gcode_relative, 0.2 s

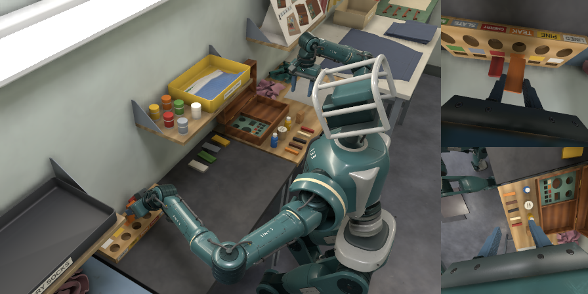R 311 -304 1082, 0 -1 -100, 100 -1 0, 58. L 590 415 913, 70 0 -71, 8 99 8, 35. Base. Camera -134 1045 1958, 40 -65 -65, -85 -52 0

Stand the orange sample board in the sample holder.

T2 G91 G1 X26.2 Y2.7 Z-5.7 A-3.7 B0.1 C3.6 S23.8
